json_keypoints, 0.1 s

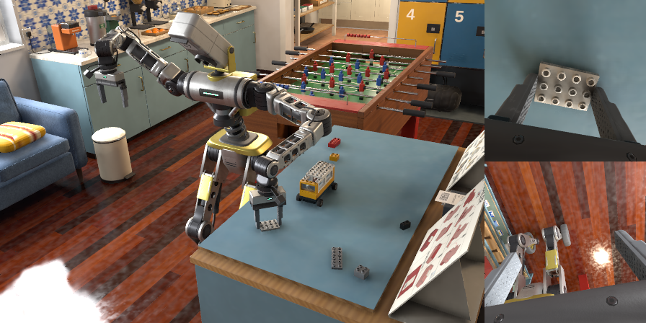R 377 -273 1141, 0 0 -100, 0 -100 0, 110. L 445 447 846, 0 0 -100, 71 -71 0, 63. Base. Camera 1582 1123 1743, -74 -50 -45, -54 84 -5
{"right": {"points": [376.6, -272.5, 1261.5, 376.7, -207.5, 1141.4, 376.6, -337.5, 1141.5]}, "left": {"points": [445.2, 447.1, 966.0, 474.7, 418.0, 846.0, 416.2, 476.5, 846.0]}, "base": [0.0, 0.0, 0.000]}

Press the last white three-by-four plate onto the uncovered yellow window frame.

{"left": {"points": [435.1, 450.2, 994.0, 459.9, 423.5, 874.0, 410.7, 477.2, 874.0]}, "base": [-0.2, 0.0, 0.000]}
